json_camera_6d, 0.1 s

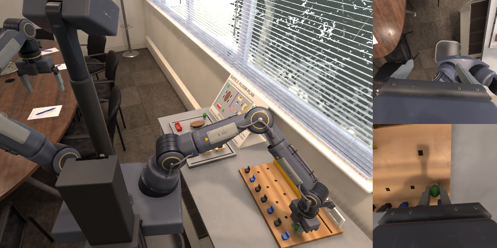R 440 415 928, 2 79 61, 23 60 -77, 23. L -549 -139 912, 2 79 62, 100 -6 5, 110. Base. Camera 958, -2 -79 -62
{"right": {"position": [0.440, 0.415, 0.928], "rotation": [0.974, -0.153, 0.167, 0.226, 0.596, -0.771], "gripper": 0.023}, "left": {"position": [-0.549, -0.139, 0.912], "rotation": [-0.077, -0.614, 0.786, 0.997, -0.060, 0.050], "gripper": 0.110}, "base": [0.000, 0.000, 0.000]}

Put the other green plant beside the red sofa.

{"right": {"position": [0.440, 0.414, 0.928], "rotation": [0.974, -0.153, 0.167, 0.226, 0.596, -0.771], "gripper": 0.000}, "left": {"position": [-0.549, -0.139, 0.912], "rotation": [-0.077, -0.614, 0.786, 0.997, -0.061, 0.050], "gripper": 0.110}, "base": [0.000, 0.000, 0.000]}
